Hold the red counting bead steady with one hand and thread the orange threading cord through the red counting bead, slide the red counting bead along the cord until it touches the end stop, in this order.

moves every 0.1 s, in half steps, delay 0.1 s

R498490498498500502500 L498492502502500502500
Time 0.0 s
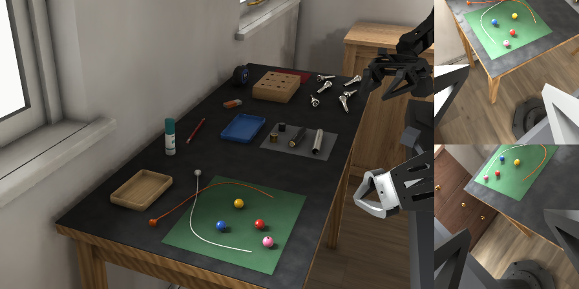C527 R589598489436557448447515583066 L554586375465569563590508542066

R492496490506492504500 L496496510496508506500
R484504478518480508500 L494502522488520514500
R475516461534462515500 L489514538475542525500
R463524445550444523500 L485526556465560535500
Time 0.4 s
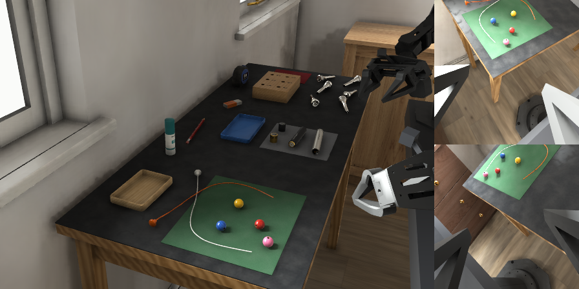C527 R589599488438559448443510581066 L554587376466570562592513536066

R457532435561430527500 L481534566459574543500
R453536431565422531500 L482540574457580545500
R451536429567420533500 L482542576459586547500
R449538431567418533500 L480544576461588549500
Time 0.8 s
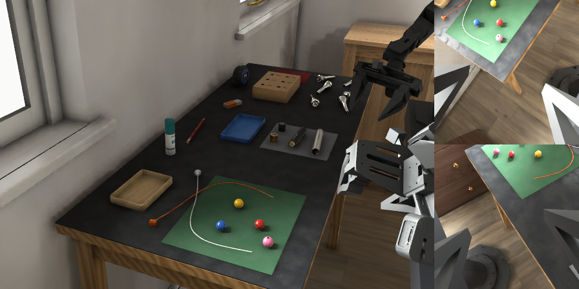C527 R583605480448568448418479554066 L552594384473578557593537493066

R451536431567418535500 L480544576463590549500
R451536431567418537500 L480544578467590549500
R451536431565418539500 L480544580469590549500
R451534431565420539500 L480546580471592549500
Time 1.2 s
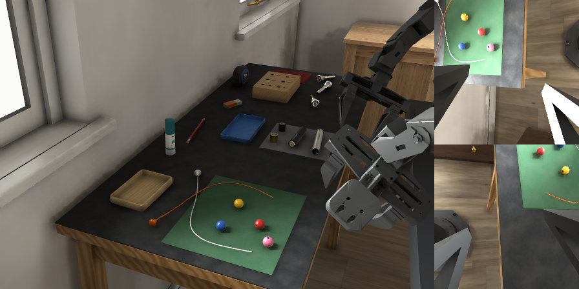C527 R577612470457578454412454504066 L550602394479583551564551443066

R449532433565420541500 L480546580473592549500
R449530433567422543500 L480544582475594549500
R447530433567422545500 L480544582477594550500
R447530431567424545500 L480544582479594550500
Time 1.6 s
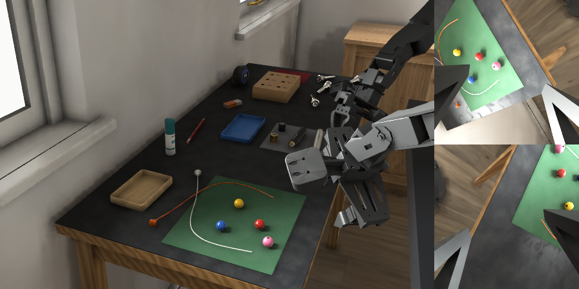C527 R570619461458584466432446451066 L547610405483587547512549414066

R449524437561432543500 L482540576483586544500
R457518445551444537500 L485532566487572538500
R467506459537460529500 L489518550493550526500
R479496472 L491506534
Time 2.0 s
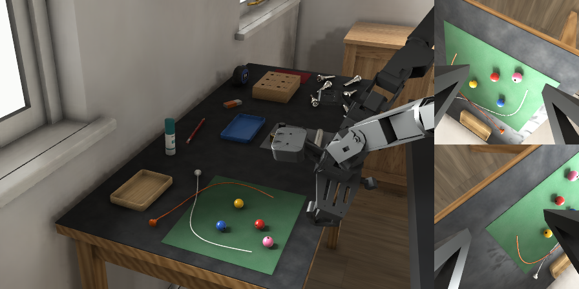C527 R563625453451584477465458416066 L545618415484588545462537415066

L494496522502512508500
R490486488502494506500
hold
hold
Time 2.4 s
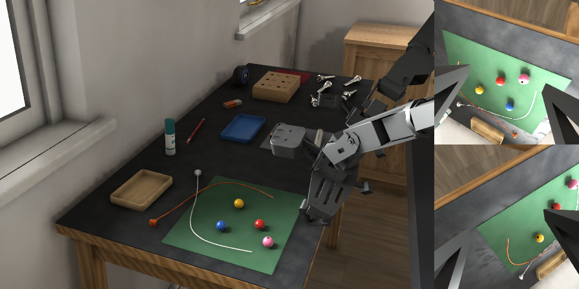C527 R562627451449584480473462411066 L545620416485588545455534418066

R488482494498500502464 L494488514504500502476
R474482511500506498500 L488490520498488496500
R453482533506516492500 L479492530492474490500
R425482562510526482500 L467500541482454484500
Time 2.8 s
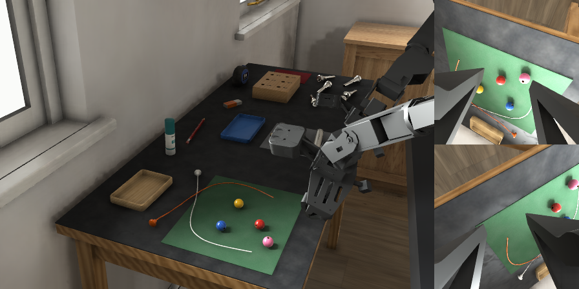C527 R561626452450584481472464411030 L544620417484589544458534416042

R400482586515532474500 L455508553474438483500
R386484602513532466500 L447516559468426489500
R382484610507530460500 L443522561466420497500
R384486610499526458500 L445526559468418509500
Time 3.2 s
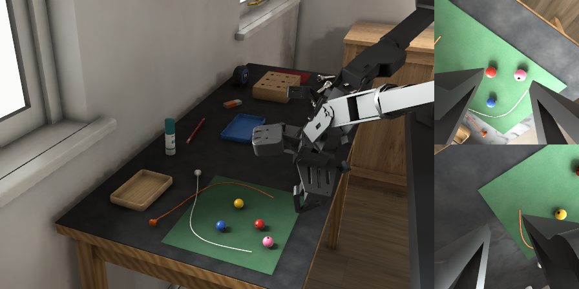C527 R548626465461592495455477414030 L538622424482595525493524403042

R388486604493522460500 L447530557472416517500
R400486588489514468500 L449532555477416528500
R418486570487510476500 L451534553483420534500
R445484543488504486500 L459528545489432534500
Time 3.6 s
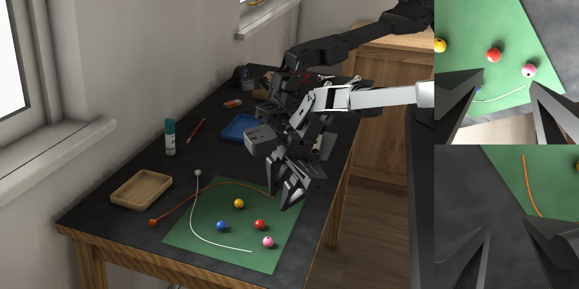C527 R532626480482598497442487419030 L530628432469595498537510408042

L467522537493448530500
R484482506 L479508526498468522500
hold
R492480498
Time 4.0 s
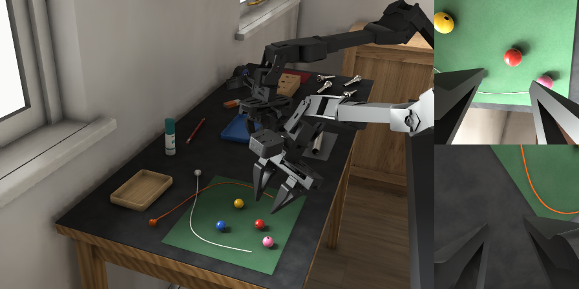C527 R528627485488599494440488421030 L526634436459589483560512421042

L494486510504498504500
hold
L496486508504498502491
L494496506
L490508502502500500500
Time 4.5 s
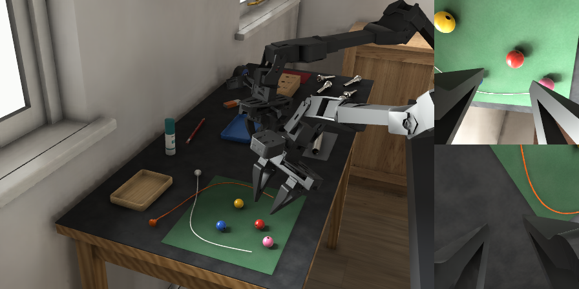C527 R528627485488599494440488421030 L526634436458589482561513422038

L488520500
L488528498
L490532496
L492532496
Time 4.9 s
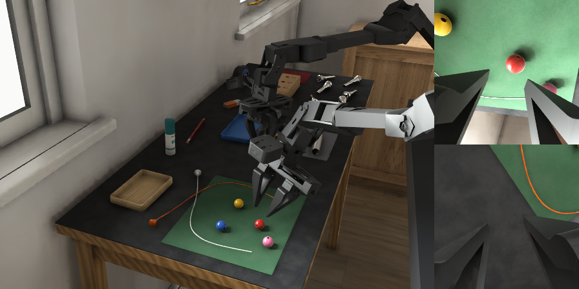C527 R528627485488599494440488421030 L525637436458589482561513422033

L492526498500500500500
L492518500
L492508500
hold
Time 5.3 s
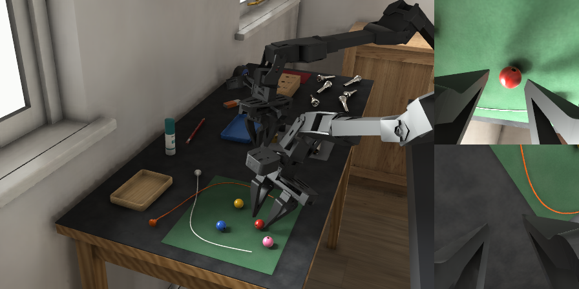C527 R528627485488599494440488421030 L524643435459589481561512421033

hold
L494490506504502502491
hold
hold
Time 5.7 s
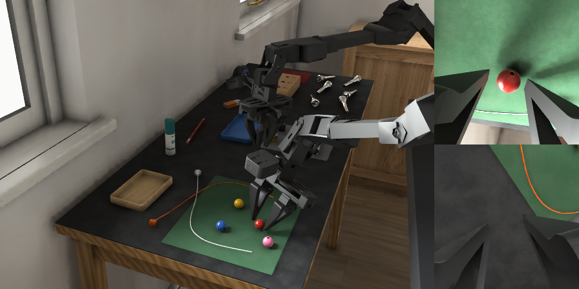C527 R528627485488599494440488421030 L524644435459589481561511421033

hold
L496490502502500502476
hold
hold
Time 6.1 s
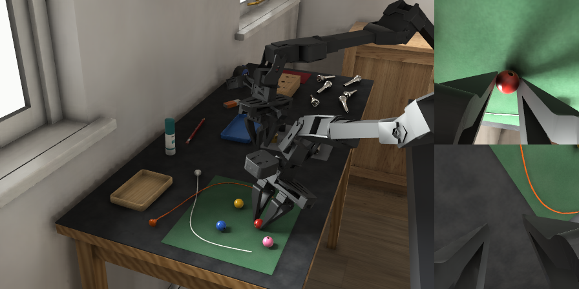C527 R528627485488599494440488421030 L524644435459589482561512421019

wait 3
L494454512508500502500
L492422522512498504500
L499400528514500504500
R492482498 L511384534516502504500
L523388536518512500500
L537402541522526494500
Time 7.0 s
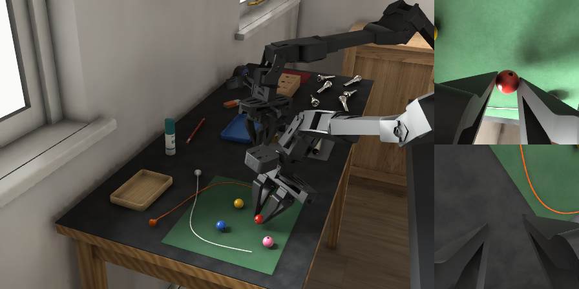C527 R528627485488599494440488421030 L524640436459589482561512422019

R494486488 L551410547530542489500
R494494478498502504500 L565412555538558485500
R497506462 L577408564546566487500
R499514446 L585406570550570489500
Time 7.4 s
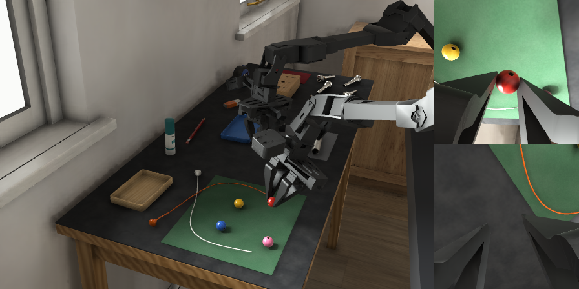C527 R528627484488599494440488421030 L531634441463593496547515413019

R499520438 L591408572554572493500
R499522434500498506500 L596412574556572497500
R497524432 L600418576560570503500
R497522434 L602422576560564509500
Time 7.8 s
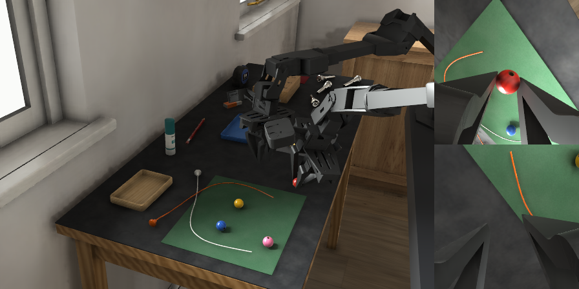C527 R529633477488599494439488421030 L545627450475592529512533406019

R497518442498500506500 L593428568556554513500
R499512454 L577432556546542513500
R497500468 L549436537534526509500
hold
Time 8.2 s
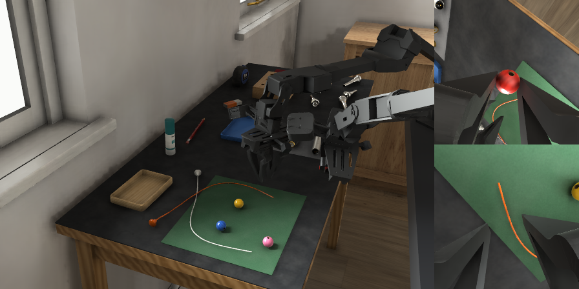C527 R529639468488599494440488421030 L559624460486581556482554418019

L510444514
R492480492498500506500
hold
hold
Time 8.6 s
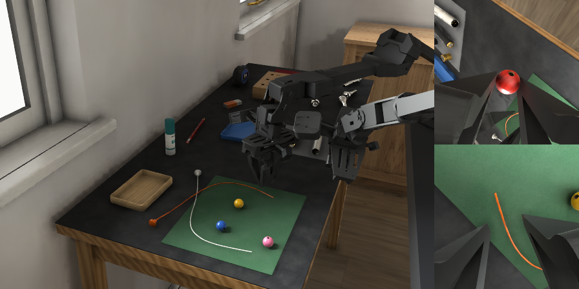C527 R530640466487599494440488421030 L562623462488578561477558422019

R488486500498500504484
R484492508500500504500
R480500512
R478504516500498504500
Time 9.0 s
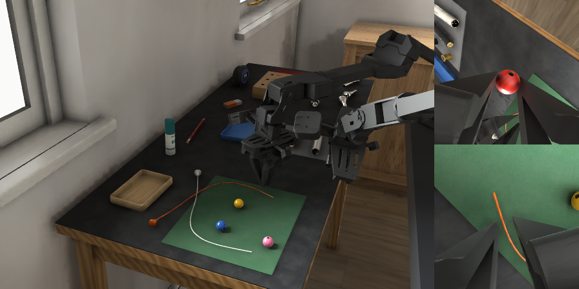C527 R529641467487599495440488421014 L562623462488578561477558422019

R478506512
R482504508
R484500502
R488498500
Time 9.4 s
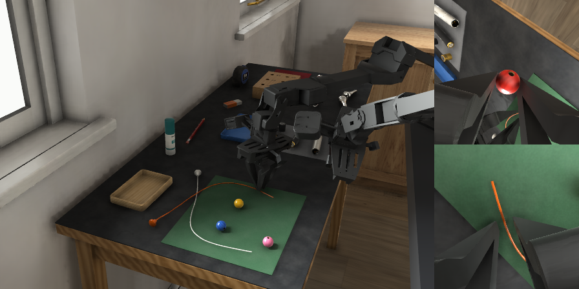C527 R527645469487599495440489420014 L562623462488578561477558422019

R492496500500500504500
R498498500500500502493
R498500502
hold
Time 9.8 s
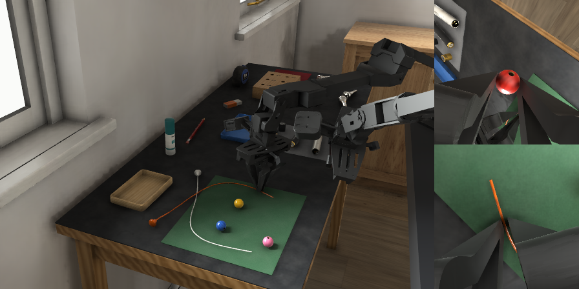C527 R527646469487599495441488420006 L562623462488578561477558422019

hold
R498494500
R498470498500500504500
R496444496498500506500
R500440496500500506500
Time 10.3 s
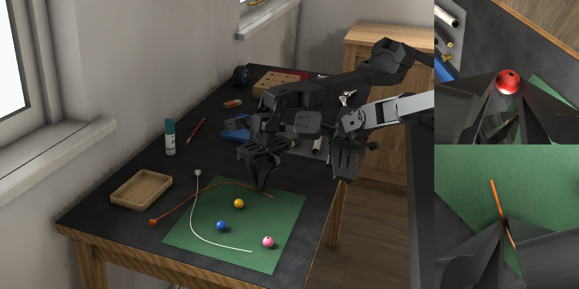C527 R527646469487599495441488420005 L562623462488578561477558422019

R504438498500500504500
hold
R498438496498500506495
R492438494
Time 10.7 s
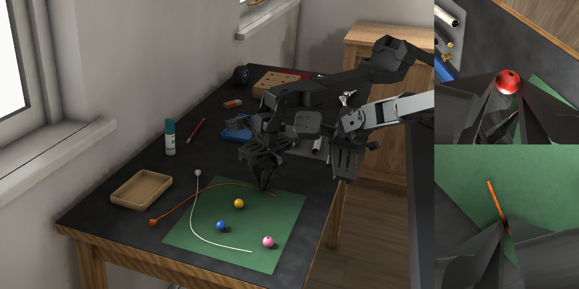C527 R529646470489599497440491420005 L562623462488578561477558422019

hold
hold
R488438492496500510500
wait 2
R488428492 L502446510
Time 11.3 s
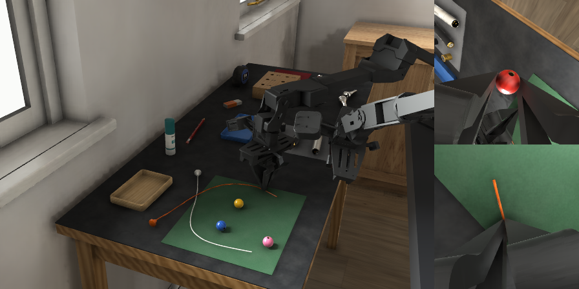C527 R529646470490599498440492420000 L562623462488578561477558422019

R490416494
R494400500
R498388504492500512500
R498394504486496516500
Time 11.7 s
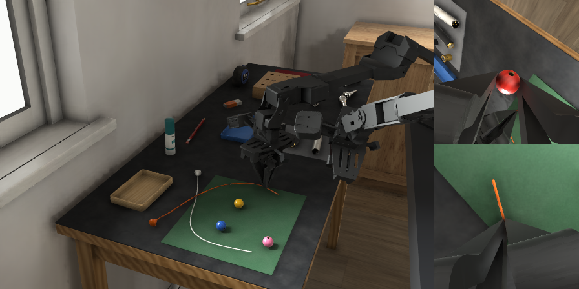C527 R530643470490599498440493420000 L562623462488578561477558422019

R494408500476490521500
R498422496459480527500
R504428494445472535500
R510426498439472543500
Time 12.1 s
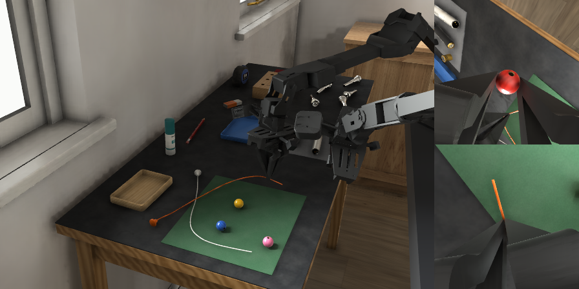C527 R532639471485598486447480417000 L563623462488578561477558422019

R514424504439476549500 L498450512
R516424510445482549500 L488464518508500502500
R518426514453484545500 L475478525504498502500
R518430516459486537500 L461482539
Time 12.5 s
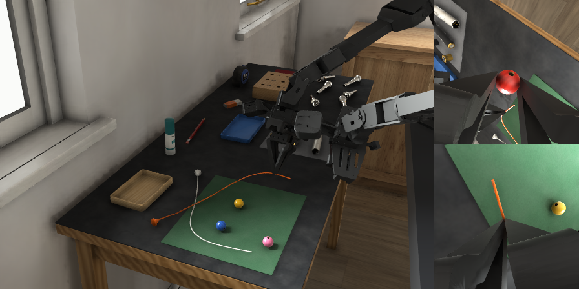C527 R536636471472585455469448421000 L562623462488578562476558422019

R520438516461486529500 L451492545502498504500
R526460517456482519500 L447494549
R532480515448478513500 L445488553
R532480511436476513500 L445488555504500504500
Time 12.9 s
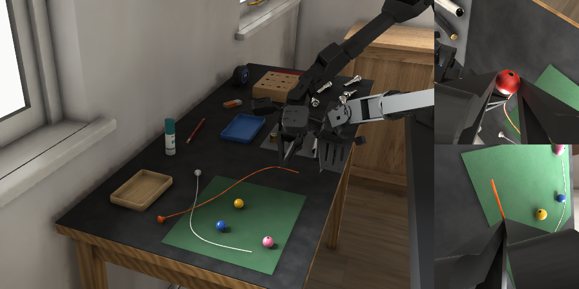C527 R541634473469571436485430430000 L556623468487578561476557422019

R528480509428478514500 L445486553
R522484506430482513500 L451486547506500504500
R514482506440488511500 L459484537
R506484506458494507500 L471482527
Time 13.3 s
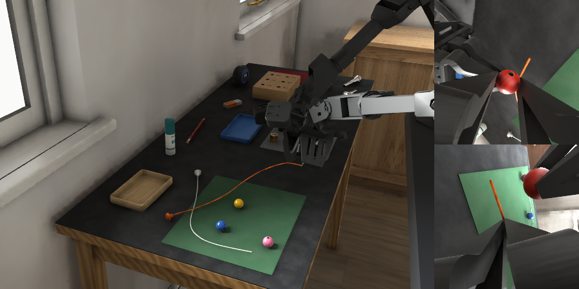C527 R546633474476542413499410457000 L549624475486578561475557422019

hold
hold
hold
hold
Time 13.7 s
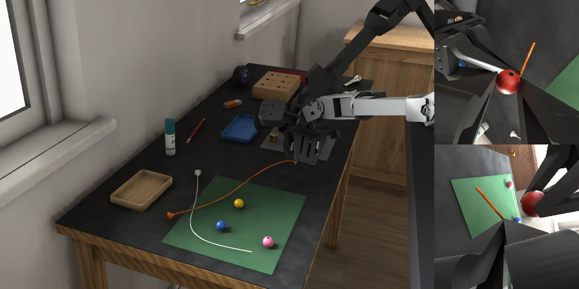C527 R547632475477530407501405469000 L546624476485577562475558422019

hold
hold
hold
hold
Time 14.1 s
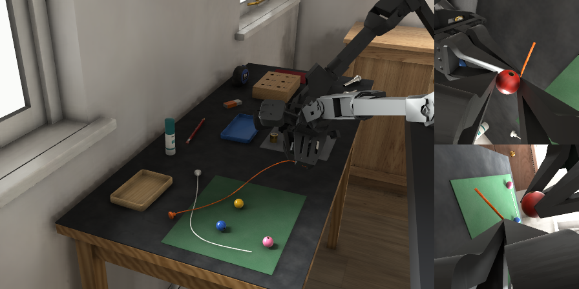C527 R547632474477530407501405469000 L546624476485577562475558422019

hold
hold
hold
hold
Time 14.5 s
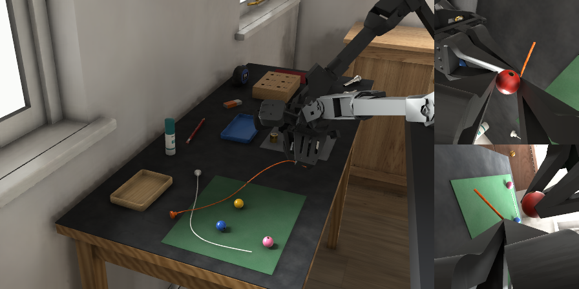C527 R547632475477530407501405469000 L546624476485577562475558422019

R494490500498502500500
R482484504496506496500 L496472508
R468480507494512490500 L498464508506500502500
R454476511492516484500 L498462508
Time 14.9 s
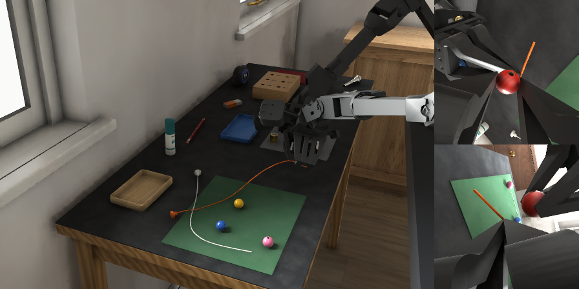C527 R546632475476530407499405470000 L546624476486577562475557422019

R444472513490520478500
R444472515491522476500
R446466515491524474500
R450444511490522480500
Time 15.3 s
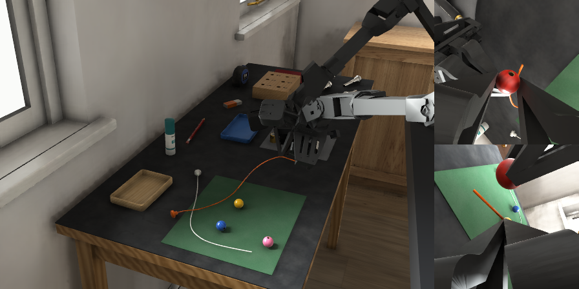C527 R540630476472530409483405474000 L546624476485577562475557422019

R456422505488520484500
R468418501490518488500
R480418500492516492500
R488424496
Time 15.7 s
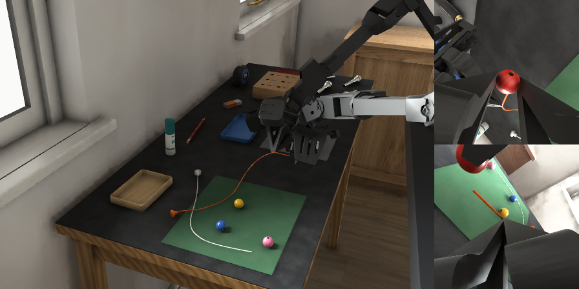C527 R536628478467531411465408481000 L546624476485577562475557422019

R496438494496506502500
hold
R496450496
hold
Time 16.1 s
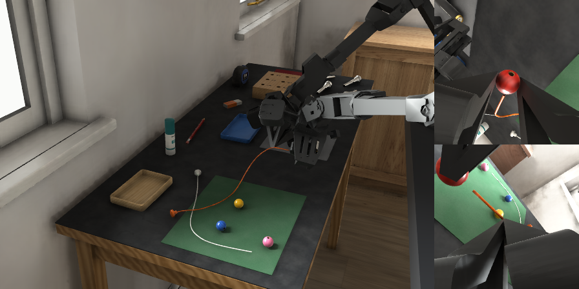C527 R536626477465532412461409483000 L546624476485577562475557422019

hold
R494450498
R496450498
R498448498
R500448498
R502448496
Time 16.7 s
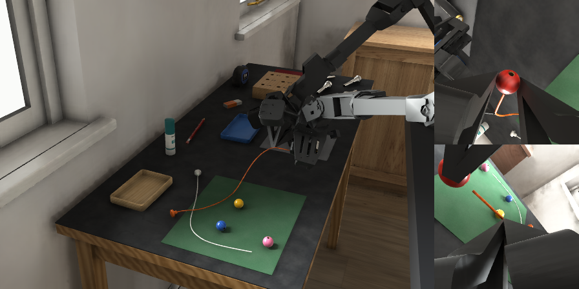C527 R536626477465532412461410483000 L546624476485577562475557422019

R502450496
R502452494
R504452494
R504452494
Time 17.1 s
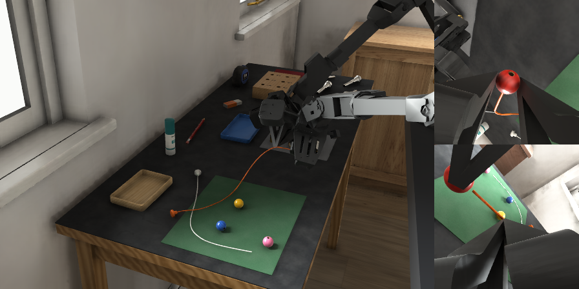C527 R538625477465532412461410483000 L546624476485577562475557422019

R502452494
R500452494
hold
hold
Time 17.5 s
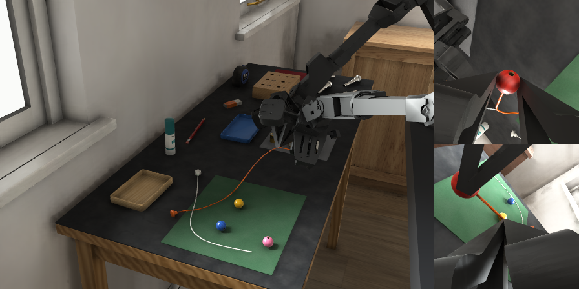C527 R539625477465532412461410483000 L546624476485577562475557422019

hold
R498452496
R504454494
R510454492
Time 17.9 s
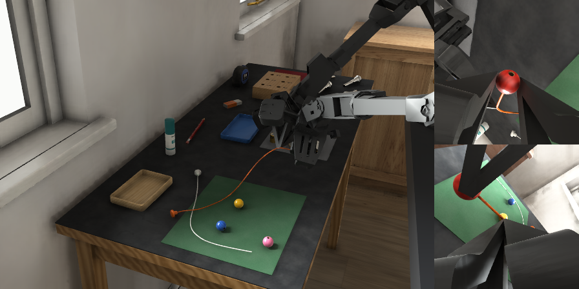C527 R539625477465532412461410483000 L546624476485577562475557422019

R514454490
R514454490
R516454490
R514454490
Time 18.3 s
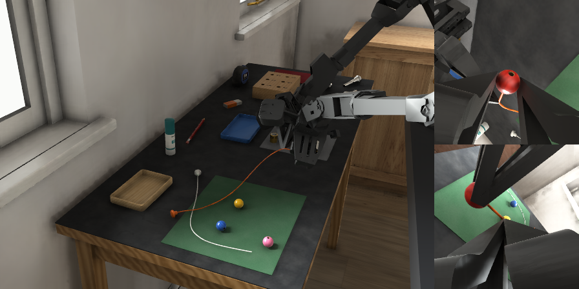C527 R542625476465532412461409483000 L546624476485577562475557422019

R512454492
hold
R500456496
hold
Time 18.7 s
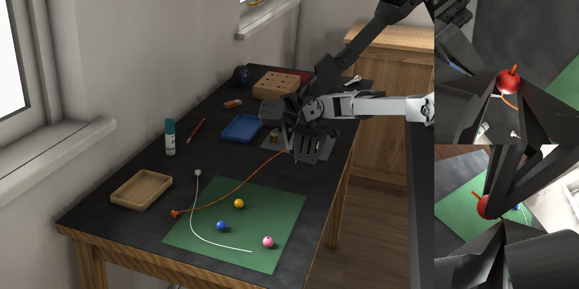C527 R545625475465531412461409483000 L546624476485577562475557422019

hold
hold
hold
hold
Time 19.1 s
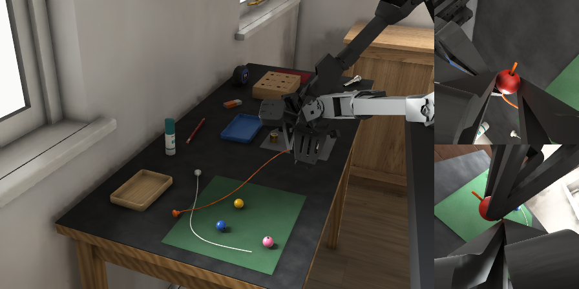C527 R545625475465531412461409483000 L546624476485577562475557422019

R494456498498500510510
hold
R498456506
R502456512
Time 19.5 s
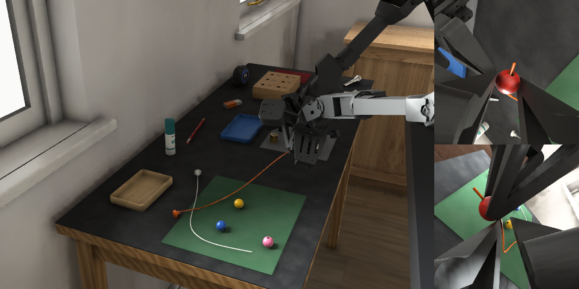C527 R545625475465531412461409483010 L546624476485577562475557422019

R504454520
R507454524498500512500
R512454518502502520500
R518456510505504532500
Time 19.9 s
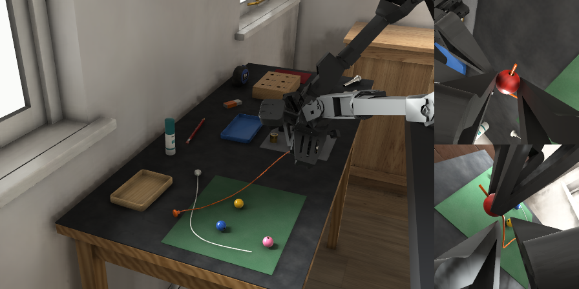C527 R546625477465531412461409483010 L546624476485577562475557422019

R524456497511506544500
R528458485513510554500
R533460475515510558500
R533460471513510558500
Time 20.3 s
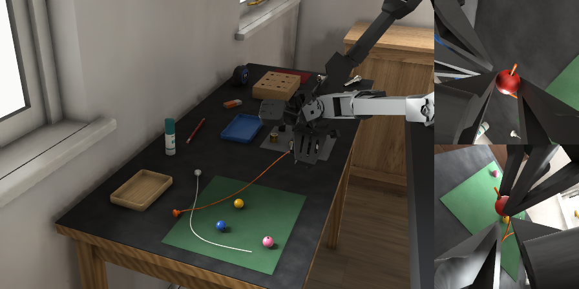C527 R550624478458530414477405478010 L546624476485577562475557422019

R525460473511510548500
R515462472507508538500
R501470474
R492480478500502514500
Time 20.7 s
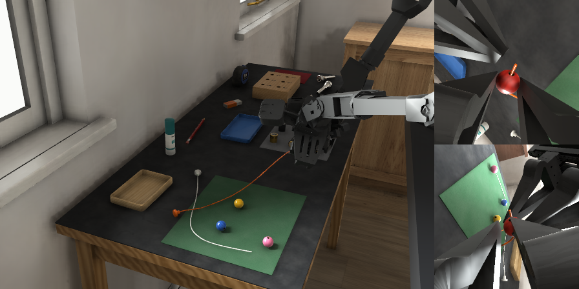C527 R555624474447525419499404470010 L546624476485577562475557422019

R490484484
hold
hold
hold
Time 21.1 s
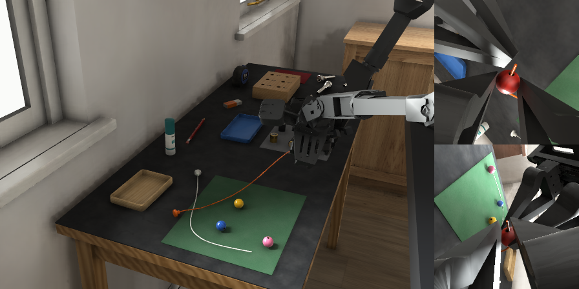C527 R555624472446524419503405470010 L546624476485577562475557422019

R488488494
R486488492
R484488488498502504500
R482490486
